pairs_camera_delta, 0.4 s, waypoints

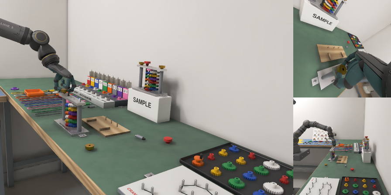R -317 -19 971, -7 97 21, 94 14 -32, 14, tips 13 21 91, 15 57 91, 5 38 53. Base. Camera 333, 7 -97 -22

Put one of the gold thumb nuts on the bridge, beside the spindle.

position x=+1 y=+1 z=+0 rotation rx=+3.5 ry=-44.4 rz=-9.4 grip=+20 thumb thumb_x=-2 thumb_y=-14 thumb_z=+1 index index_x=-2 index_y=+12 index_z=+0 middle middle_x=+0 middle_y=+0 middle_z=+5 | base forward=+0 left=+0 turn_left=+0.0
